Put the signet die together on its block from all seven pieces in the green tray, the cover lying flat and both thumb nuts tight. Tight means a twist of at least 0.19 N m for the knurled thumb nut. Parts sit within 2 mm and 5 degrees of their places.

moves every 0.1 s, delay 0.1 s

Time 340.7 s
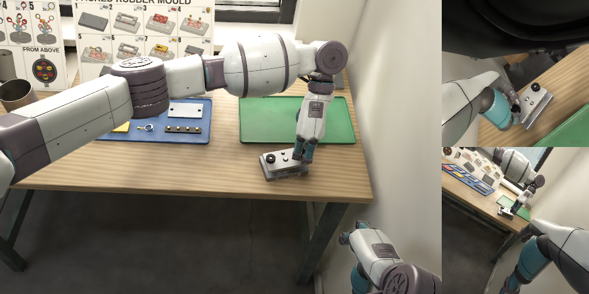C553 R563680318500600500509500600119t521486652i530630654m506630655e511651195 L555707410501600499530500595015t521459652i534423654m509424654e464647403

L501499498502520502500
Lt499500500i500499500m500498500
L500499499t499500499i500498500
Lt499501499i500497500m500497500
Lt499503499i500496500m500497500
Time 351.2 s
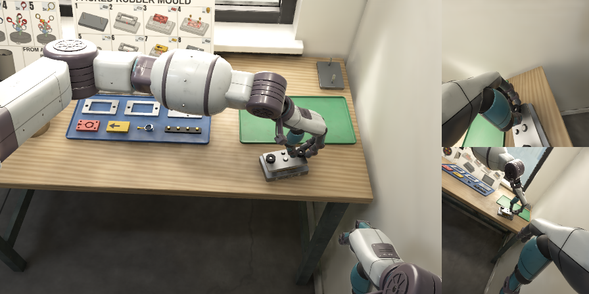C553 R563680318500600500509500600119t521486652i530630654m506630655e511651195 L554707410500600501401500484015t522460653i534424654m509426654e415643426

L500498501497534499500e505483504
L500498501498533499500
L500499501499533500500
L501499501499536500500
L501499500499538501500
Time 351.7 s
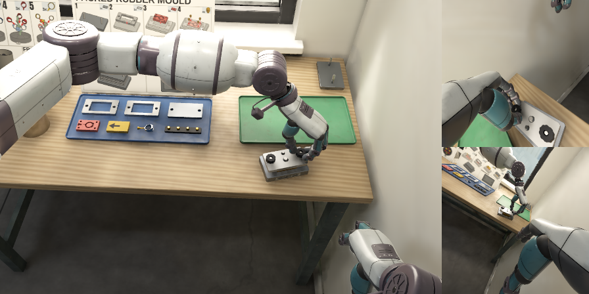C553 R563680318500600500509500600119t521486652i530630654m506630655e511652195 L555707410500600500410500543015t522460653i534423654m509426654e421643425

L501499500499542501500
L501499500500547501500e550515477
L501499499500551501500
L501499499501553502500
L501500499501553502500
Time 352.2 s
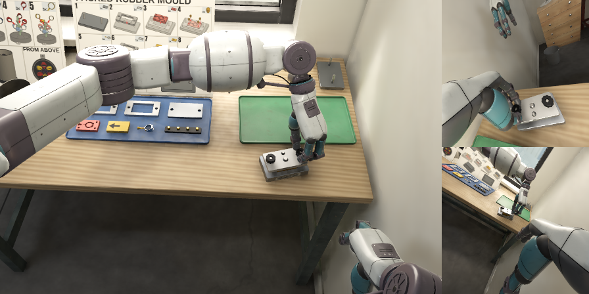C553 R563680318500600500509500600119t521486652i530630654m506630655e511651195 L555707410502600499470501595014t522460653i534423654m509426654e445650413

L501499498501553502500t499491497i498506498m499505498
L501499498501548502500t500495499i499503499m500503499e554485468
L501499499502539503500t500499500i500501500m501500500
L500499499502526502500t500499500i501499500m501499500
L500499499502512502500t499500500m500499500
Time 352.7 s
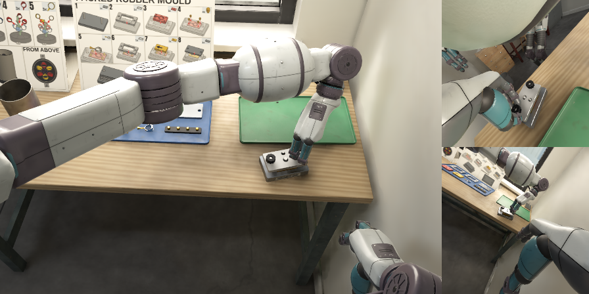C553 R563680318500600500509500600119t521486652i530630654m506630655e511651195 L556707410501600500549500587016t522461653i534422655m509426654e468645400

Lt500500499i500499500m500498500
Lt500501499i500498500
Lt500504500i500495500m500495500
Lt500506500m499492500
Lt499504500i499497500m500494500
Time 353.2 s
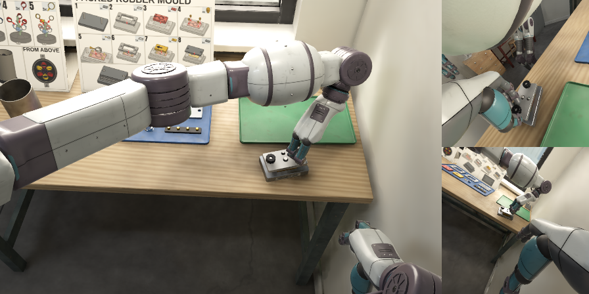C553 R563680318500600500509500600119t521486652i530630654m506630655e511651195 L556707410500600501553499584023t522464653i535419654m509422654e469645399

L500500500500496500500m500497500
L500500501500487500500
L499501501500474499500
L499501502500460499500t500500501
L498500502499450499500e446511534
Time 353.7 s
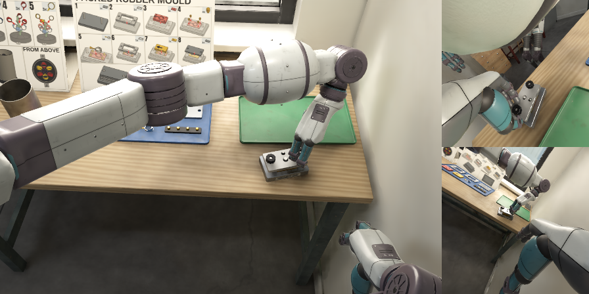C553 R563680318500600500509500600119t521486652i530630654m506630655e511651195 L556707409500600502530499595029t521467653i534417654m509417654e461648405

L498499503499447499500
L498499502499447498500
L499499501499447497500
L499498500499449497500e439487529
L498498500499454497500
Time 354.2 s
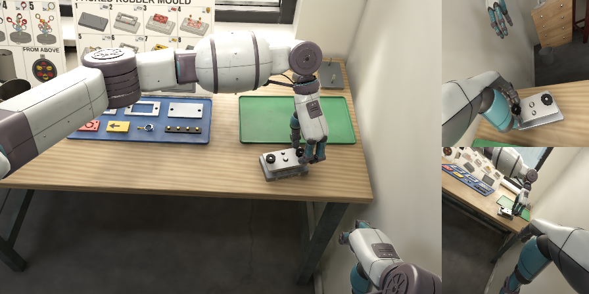C553 R563680318500600500509500600119t521486652i530630654m506630655e511651195 L555707410498600501441498581029t521467653i534417654m509417654e431648420

L499499500499459497500
L499500499499462498500
L499500499499465498500
L499500499500467498500
L499500499500467498500e487503502
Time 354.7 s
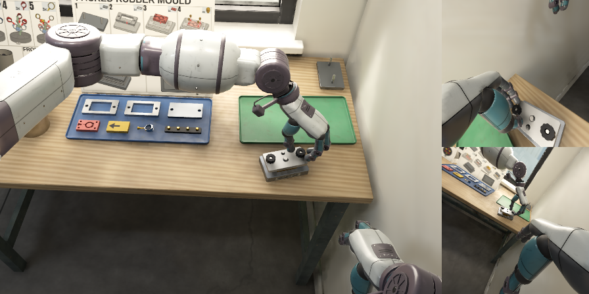C553 R563680318500600500509500600119t521486652i530630654m506630655e511651195 L554707410499600499402500518029t521467653i534417654m509417654e417640427

L500499498500466499500e492521496
L500501498501465499500e496534491
L501501499502461500500e503544485
L500501500501455500500
L500500499501450500500
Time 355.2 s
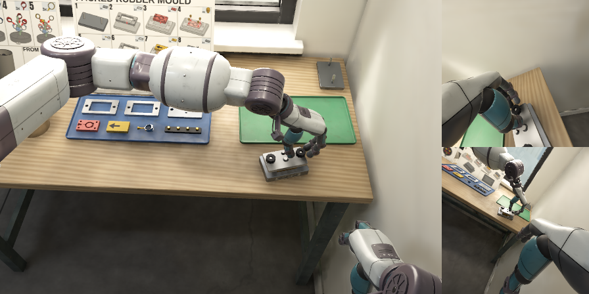C553 R563680318500600500509500600119t521486652i530630654m506630655e511652195 L554707410501600498412499453029t521467653i534417654m509417654e416656422

L501499499502448500500
L501500499503447500500t500496500i500502500m500503500
L501500499502447501500t500494500i500504500m500505500
L501500498502451501500
L501500498502461502500t500495500i500504500m500505500
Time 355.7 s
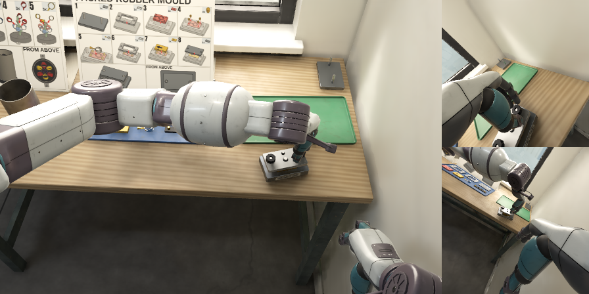C553 R563680318500600500509500600119t521486652i530630654m506630655e511652195 L554707410503600498476499403022t521463654i534420654m509421654e436673406

L501500499502474502500t501500499i500504500m500504500
Lt501499499i500501500m499500500
L500500501502501501500t501494498m500501499
L499500500501514501500t501489497i499503499m500503498
L499499501500527501500t501489498e474486522
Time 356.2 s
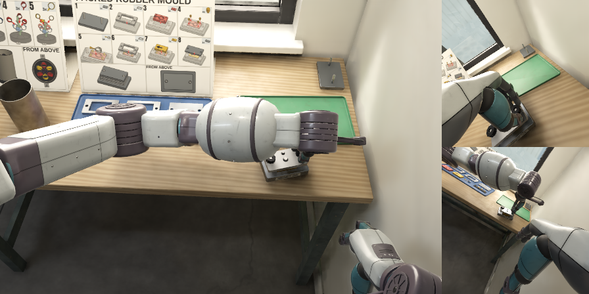C553 R563680318500600500509500600119t521486652i530630654m506630655e511652195 L555707409502600500502500400017t521461653i534422654m509424654e441675402

L499499502500541500500t500490498m500504499
L499499502500549500500t500489497i499504498m499505498
L499499502499553500500t501487496e453467535
L500499502498553500500i500504499
L500499502498552499500i500505499
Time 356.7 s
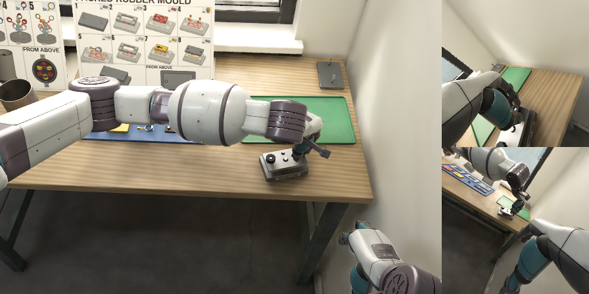C553 R563680318500600500509500600119t521486652i530630654m506630655e511651195 L554707409499600501431500428014t522459653i533423654m508425654e421661418

L501498502498549498500t500488497e475456525
L501498502498543498500e486450522
L501498502498538499500e495454516
L501498503498535499500e501468509
L501498502498534499500e506482504
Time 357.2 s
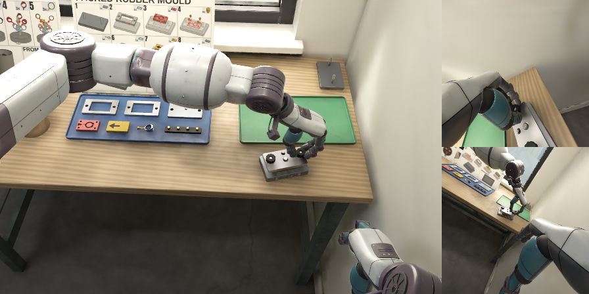C553 R563680318500600500509500600119t521486652i530630654m506630655e511651195 L554707410500600501400499504014t522459653i534423654m508425653e415641427

L502498502498533499500
L502498501498534499500
L502499501499536500500
L502499500499538500500t499489497
L502499500499542501500
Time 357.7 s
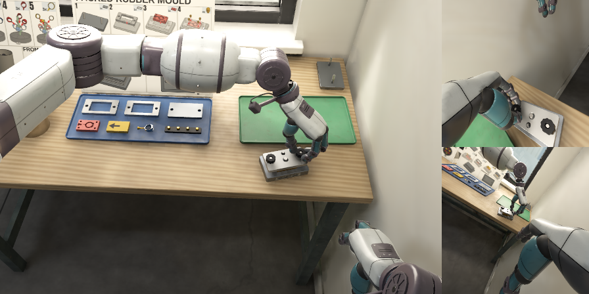C553 R563680318500600500509500600119t521486652i530630654m506630655e511651195 L554707410500600500417500556014t522458653i534423654m508425653e424645424

L503499500500547501500
L503499499500551501500t499491497
L502499498500553501500e565501469
L502500498500554502500
L502500497501554502500i499504499m501504499
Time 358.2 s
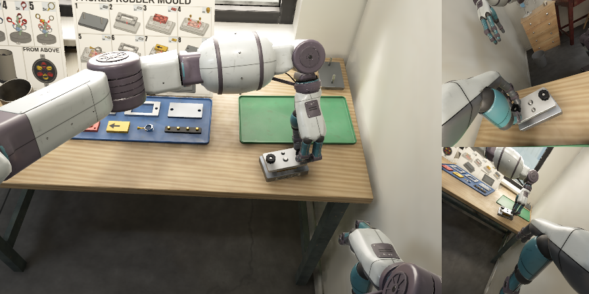C553 R563680318500600500509500600119t521486652i530630654m506630655e511651195 L555707410501600500489500599014t521458653i534423654m508424654e452649410

L502499497501549502500t500495498i499502499m500502499
L501499497501539502500t500499500i500500499m499500500
L501499498501526502500t499500500i500499500m499499500
L500499498501513502500t499500500i500499500
L500499499501504501500t499500500i500498501m500498500
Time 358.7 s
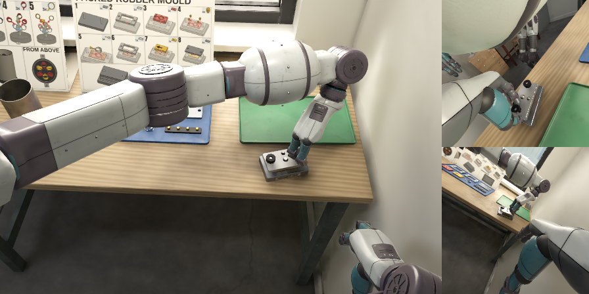C553 R563680318500600500509500600119t521486652i530630654m506630655e511651195 L556707410501600500553500584017t522460653i534422654m508424654e469646399

Lm500498500
Lt499503499i500495500m500495500
Lt500504499i500497500
Li500499500m500498500
Lt500503500m501499500
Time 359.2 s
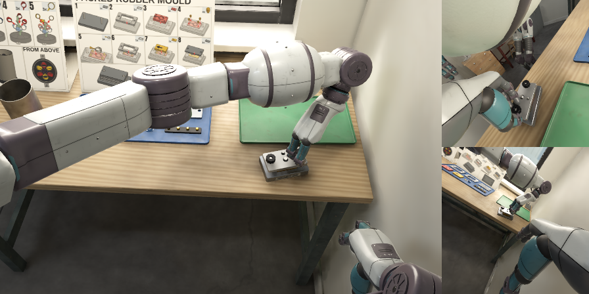C553 R563680318500600500509500600119t521486652i530630654m506630655e511651195 L556707410500600501555499584025t522464653i534418654m508419654e470646399

L500500500500495500500i500499500
L500500500500486500500i500499500m501499501
L499500501500473499500e476505519
L499500502500459499500
L498499503499450499500m500499500
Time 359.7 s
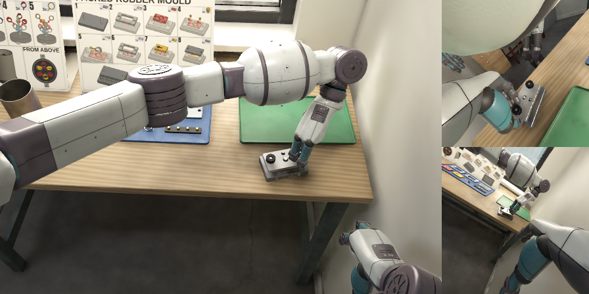C553 R563680318500600500509500600119t521486652i530630654m506630655e511651195 L556707410499600502530499595028t521466653i534418654m509418654e461648405

L498500502499447498500
L498499502499446498500e434501536
L499499501499447498500
L499499501499450497500
L499499500499455497500
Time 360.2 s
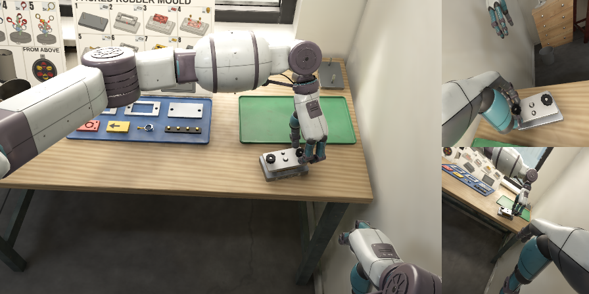C553 R563680318500600500509500600119t521486652i530630654m506630655e511651195 L555707410498600501435498576028t521466653i534418654m509417654e431648420

L499499500499459497500
L499500499499463497500
L499500499499466498500
L499499499500467498500
L500500499500467499500e487499503
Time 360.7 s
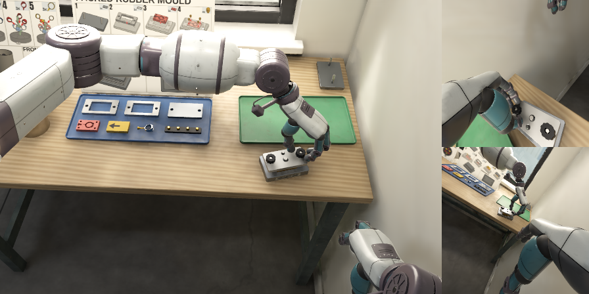C553 R563680318500600500509500600119t521486652i530630654m506630655e511651195 L554707410499600499403500525028t521466653i534418654m509417654e417640427

L500500499500466499500e491517497
L500501498501465499500e495531492
L500500499502463499500e501543485
L500501499502457500500e511547480
L500501500501451500500
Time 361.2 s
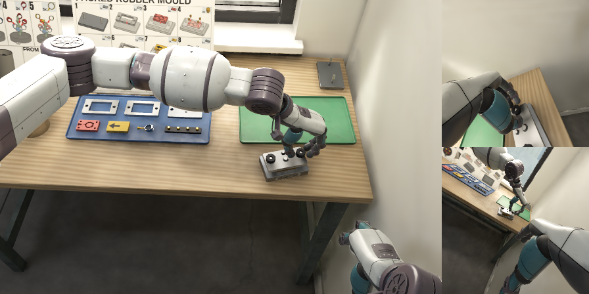C553 R563680318500600500509500600119t521486652i530630654m506630655e511651195 L554707410501600498407500463028t521466653i534418654m509417654e416656422

L501500499502447500500
L501500499502446500500i500502500m500502500
L501500498502446501500t500497500i500504500m500504500
L501500498502448502500i500504500m500505500e552526462
L501500498502458502500i500505500m500505500
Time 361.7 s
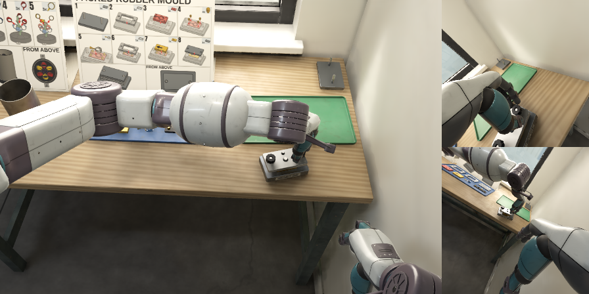C553 R563680318500600500509500600119t521486652i530630654m506630655e511651195 L554707410503600498475499403024t522465653i534420654m509420654e436673406

L501500499502470502500t500497500i500505500m500505500
L500500499502484501500i500505500m500505500
L500500499501494501500t500502500i500499500m500505500
Lt500496499i499503499m500503498
L500500500500502501500t501485496i498508497m500506496
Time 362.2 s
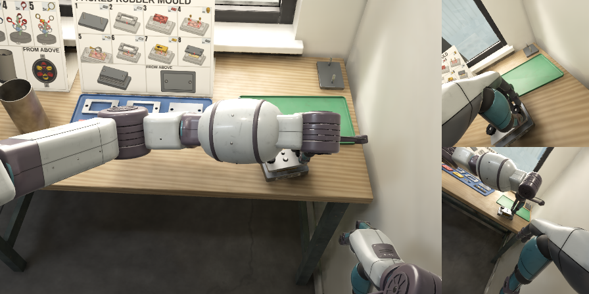C553 R563680318500600500509500600119t521486652i530630654m506630655e511651195 L555707410502600500512500401019t521464653i534424655m509425655e444676399

L500500500500511501500t502475492i498513495m499511494
L500500500500522500500t502479493i498512496m499510495
L499499501500533500500t502484495i499509497m500508497e467485527
L499499501500541500500t502482495i498510497m500508497
L499499501500545500500t502479493i498512496m500509496
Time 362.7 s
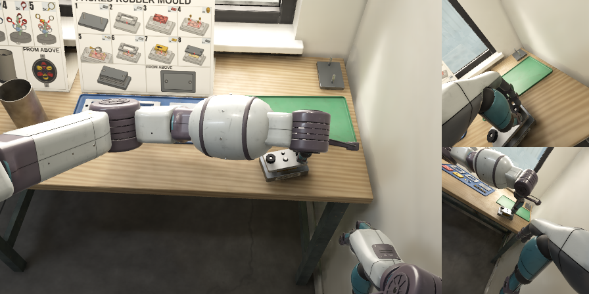C553 R563680318500600500509500600119t521486652i530630654m506630655e511651195 L554707410501600500477500403014t522461652i534425654m509427653e433671408

L500499501499547500500t502476492i498513496m499510496
L500499501498547500500e461467529
L500499501498546499500t502475491i497515495m499511495
L500499501498546499500
L500499501498545499500e483469517
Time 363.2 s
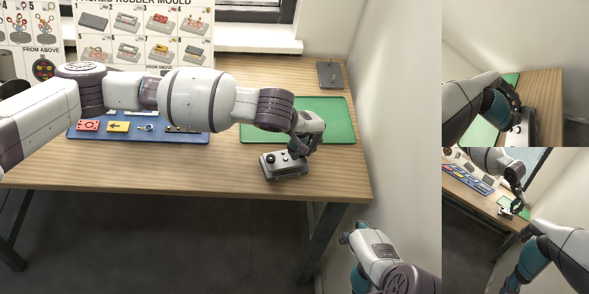C553 R563680318500600500509500600119t521486652i530630654m506630655e511651195 L554707410500600500409500458013t522460652i534425654m508428653e416656421

L500499501498539499500
L501498501498532499500
L501498501498528499500
L501499500499526500500t500478493i498515495m501507497
L500499499499525500500t499475491i498517494
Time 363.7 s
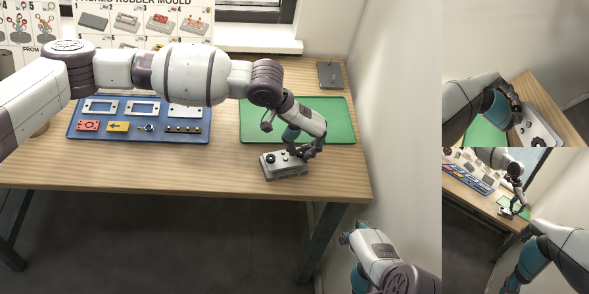C553 R563680318500600500509500600119t521486652i530630654m506630655e511651195 L554707410501600499401501511012t524460652i533424655m508430653e415650424

L500499499499522500500
L500499498500514500500
Lt499475491i496519493m500507497e504498500
hold
hold
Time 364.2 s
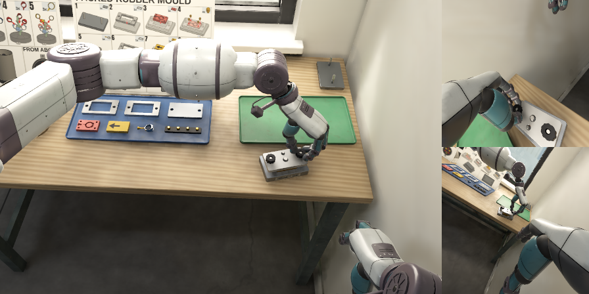C553 R563680318500600500509500600119t521486652i530630654m506630655e511651195 L555707411501600500406501535012t523459652i534423655m509431653e418651423

L499499498500507501500
L499499498500515501500i497520493m499505498
L499499499500523501500
L499499499500529501500
L499499499500533501500
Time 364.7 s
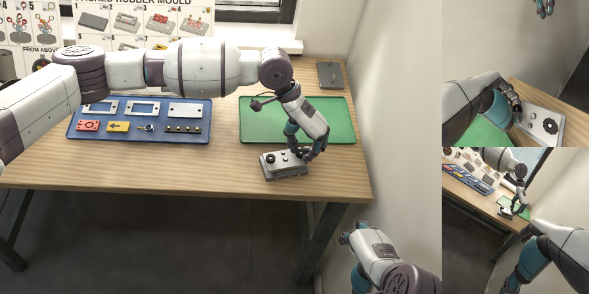C553 R563680318500600500509500600119t521486652i530630654m506630655e511651195 L555707410501600499417501556011t524459652i534422655m508432653e424654420

L500499498500533501500
L500499498500527501500t496476491i497522492m501504498
L500499498501520501500
L499499499501511501500t493476491
hold
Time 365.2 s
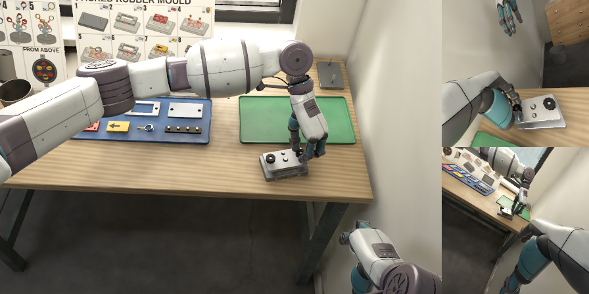C553 R563681318500600500509500600119t521486652i530630654m506630655e511651195 L556707410501600499450501587010t527458652i535424655m508433653e436657415

hold
Lt496482494i496515495m500502499
Lt498494499i499505499m500501500
Lt500501500i501500500m500499500
Li501500500
Li500499500m500498500
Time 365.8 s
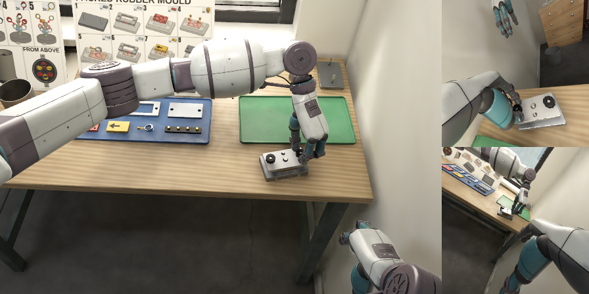C553 R563680318500600500509500600119t521486652i530630654m506630655e511651195 L556707410501600499451501587014t527461653i536422656m508431653e437657415

Lt499500500
Lt499502499i499497499m500496500
Lt497507500i499493499m501489501
Lt495509500i499495499m501484501
Lt496506501i499497500m501485501
Lt497501501i499500500m501494501
L500500500500494500500t498498500i499501500m500501500
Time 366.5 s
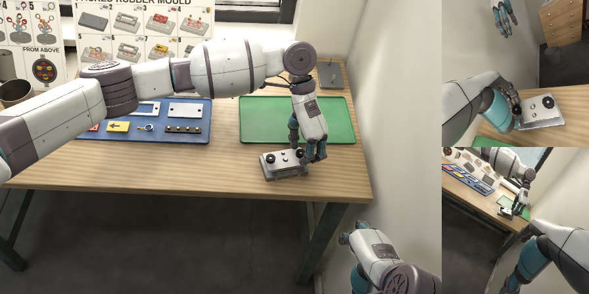C553 R563680318500600500509500600119t521486652i530630654m506630655e511651195 L555707410500600499452501587033t523469653i534416655m509414654e437657415

L500500499500488500500t499496500i499503500m500501500
L499500499500480500500t499494500i500506500m500504500
L499500499500475500500m500505500
L499500500500476500500t500495500i500506500e474492512
L500499500500482499500t500495500i500506500m500505500
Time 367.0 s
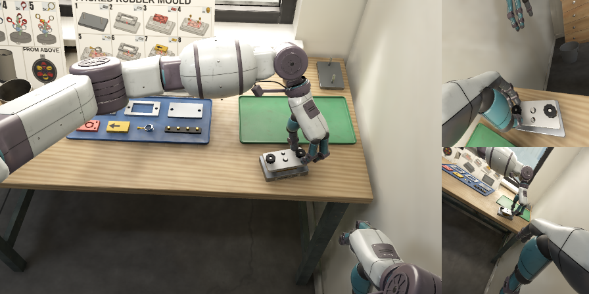C553 R563680318500600500509500600119t521486652i530630654m506630655e511651195 L555707410499600500428500569022t521463654i534422655m509419654e427655419

L500499500500490499500t500495500i500503500m500505500
Lt500500499i500501499m500505500
Lt501500499m500505500
L500501500500502499500t501496499i499504499m500500499
L500500500500510500500t502486497i499508498m500503498
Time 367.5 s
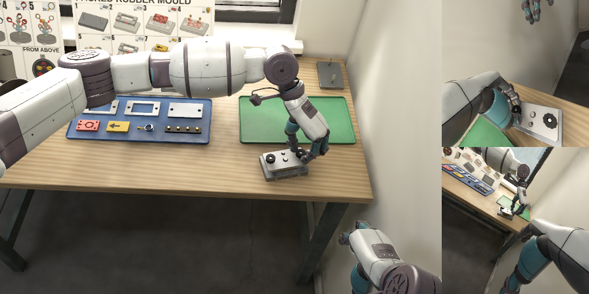C553 R563680318500600500509500600119t521486652i530630654m506630655e511651195 L555707409500600500420501560017t521462653i534424655m509425655e424654420

L500500501500520500500t502475493i498513497m499508496
L501500500500527500500t503470490i497516495m499512495
L502500499500529501500t502472490m499512495
L502500499500525501500i497517494
L501500499500519501500t499473490
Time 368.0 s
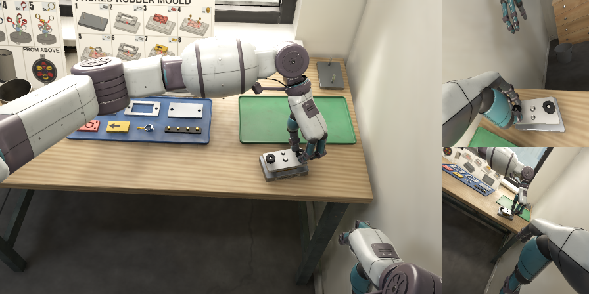C553 R563680318500600500509500600119t521486652i530630654m506630655e511651195 L555707410501600499451501587011t526458653i534424655m508428653e436657415

L500500499500511501500t497473489m500508496
hold
Lt495473489
hold
L500500498500502500500
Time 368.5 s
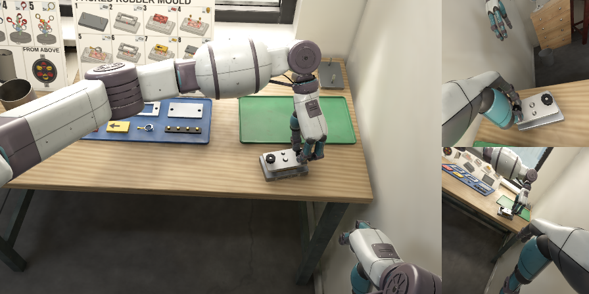C553 R563680318500600500509500600119t521486652i530630654m506630655e511651195 L555707410500600499459501591011t526458653i535424655m508428653e440657413

L500500498500505500500
L500500498500508500500
L500500498501510500500t494473489
L500500498501510500500
L500500498500507500500
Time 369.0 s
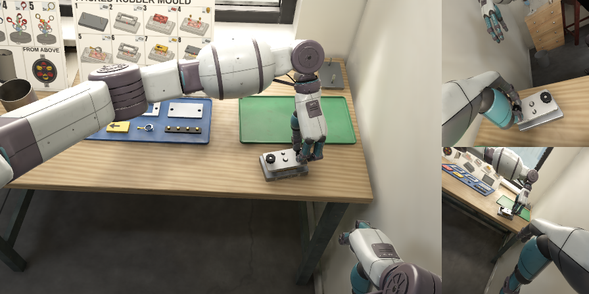C553 R563680318500600500509500600119t521486652i530630654m506630655e511651195 L555707410500600500469500595011t525458653i535425655m508428653e444656412

Lt493473490
hold
hold
L500500499500509501500t492473489i497516494m500507497
L500500499500518501500
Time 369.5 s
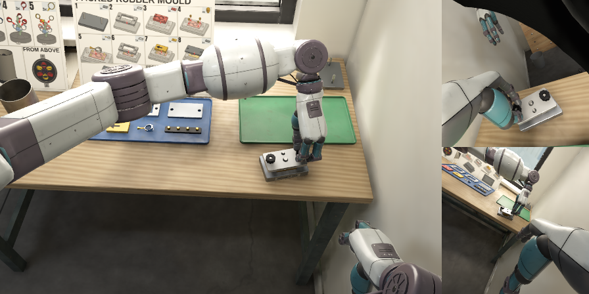C553 R563680318500600500509500600119t521486652i530630654m506630655e511651195 L555707410500600500473500596011t524458653i535425655m508428653e446656411

L501500498500521500500
L501500498500520500500
L500500498501513500500
L500500498501506501500t491473489
hold
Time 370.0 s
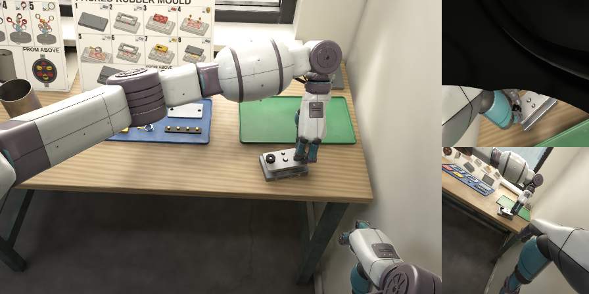C553 R563680318500600500509500600119t521486652i530630654m506630655e511651195 L555707410501600500500500600011t524458653i535425655m508428653e454655407

hold
Lt496480493i497512496m500506498
Lt497493498i499504499m500502499
Lt500501500i500499500m500499500
L500500499
Lt499500500i500499500m500498500
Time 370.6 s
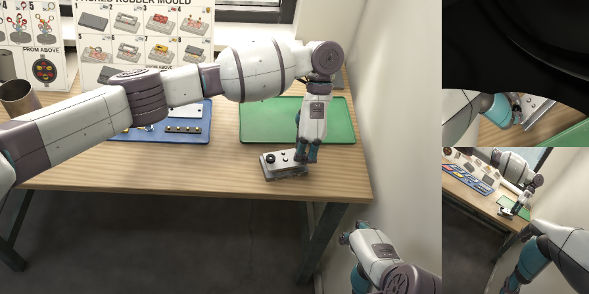C553 R563680318500600500509500600119t521486652i530630654m506630655e511651195 L556707410500600500501500600015t526461654i535423655m508427653e455654406

Lt498500500i500499500m500498500
Lt498502499i500497499m500496500
Lt497506499i500494499m501491500
Lt496509499i499493500m501487501
Lt497507500i499495500m501491501
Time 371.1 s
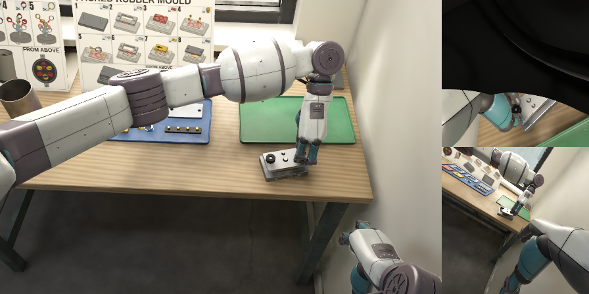C553 R563680318500600500509500600119t521486652i530630654m506630655e511651195 L555707409500600500502500600031t522468653i534417655m509416654e455654406

Lt499503500m501497501
hold
L500499500500498500500t500499500
L500492500500488500500m500501500e484498510
L499485500500475500500e469498520
